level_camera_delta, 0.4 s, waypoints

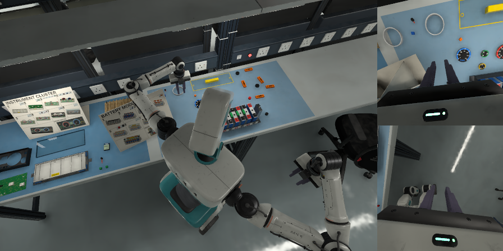R 472 941 230, 1 100 1, 49 0 -87, 33. L -83 1086 873, 1 100 0, 97 -1 24, 28. Base. Camera 2004, -3 87 48, 100 3 0

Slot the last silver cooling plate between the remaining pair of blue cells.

R500500500500500500500 L355500522500502500504 B500500500
